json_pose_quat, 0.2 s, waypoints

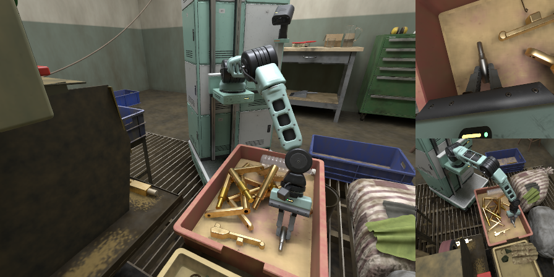R 888 -222 21, 31 -28 -91, -68 -73 0, 18. Camera 1241 -556 538, -87 25 -42, 28 96 -1
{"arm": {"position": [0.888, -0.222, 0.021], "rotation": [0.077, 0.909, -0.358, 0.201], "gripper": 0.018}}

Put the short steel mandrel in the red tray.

{"arm": {"position": [0.888, -0.223, 0.020], "gripper": 0.034}}
